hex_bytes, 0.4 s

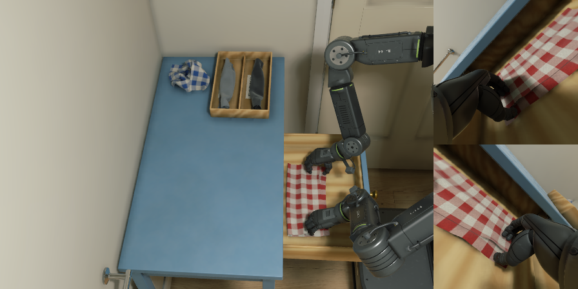R 235 1471 980, -8 100 2, -98 -8 21, 35, tips 13 14 104, 18 62 105, 4 61 105, -10 62 102, -23 64 92. L 215 1471 768, -9 100 0, 99 9 -8, 35, tips 12 -15 104, 18 -62 105, 3 -62 105, -10 -62 102, -23 -63 92. Base. Camera 2154, -6 79 60, 100 8 0

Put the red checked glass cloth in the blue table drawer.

8007FD8048008008009CC7FA8907FC8017D88008007E37FF8007B28017FF7BD8008008008008008008007F4800800800800800800800800800800800800800800800800800800
